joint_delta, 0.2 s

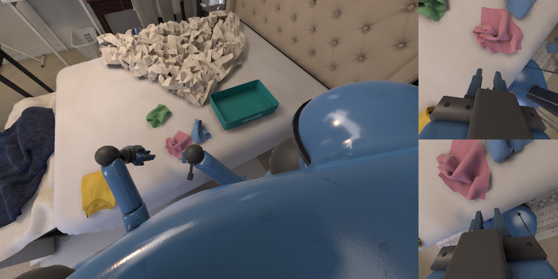R joints -34 -12 130 -9 -101 51, 366 -62 108, 32 3 -95, -32 -94 -14, 27. L joints 0 2 119 25 -106 -52, 467 121 138, 20 -41 -89, -89 -46 1, 28. Torso joints 586. Base. Camera 88 -29 809, 42 -22 -88, -45 -89 0

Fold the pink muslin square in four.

R502522471498486569500 L471540445491505491500 B500500500
